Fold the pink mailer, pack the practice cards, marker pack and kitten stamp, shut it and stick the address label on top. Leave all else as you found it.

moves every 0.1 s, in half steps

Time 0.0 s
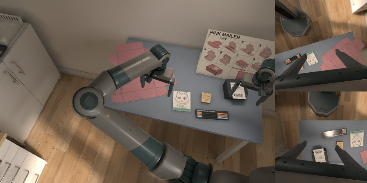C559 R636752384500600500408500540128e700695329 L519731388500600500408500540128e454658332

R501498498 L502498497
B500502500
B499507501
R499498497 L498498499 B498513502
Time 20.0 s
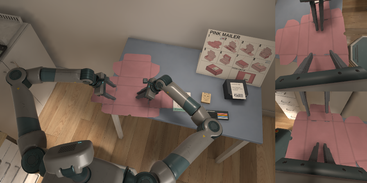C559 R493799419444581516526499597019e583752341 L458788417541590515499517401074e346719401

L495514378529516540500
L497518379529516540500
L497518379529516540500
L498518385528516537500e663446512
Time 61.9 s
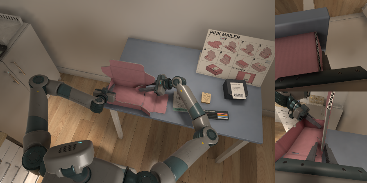C559 R498793431416550521524500597028e582769337 L452795439519553582403498524009e359744407

hold
hold
hold
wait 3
R503498492
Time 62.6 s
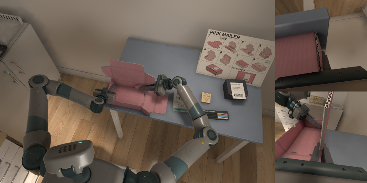C559 R498792431416550521524499597013e582769337 L452795438520553582403498525009e359744407

R510498485498500499540
R531490475498500499540
R555480469500500500540
R585466467500500500520
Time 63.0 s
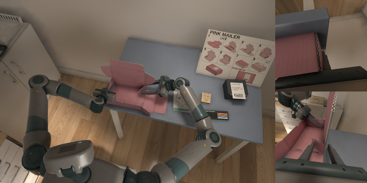C559 R503791427416550521524499597070e585768333 L452795438520553582403498525009e359744407

R608460462
R604464441
R590476415500500500460
R568488394500498500460e556484398
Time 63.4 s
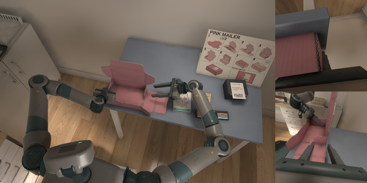C559 R518786420416550521524499597058e592765323 L452795438520553582403498525009e359744407

R551494383500498500460
R531502375500498500470
R512506370
R496510369
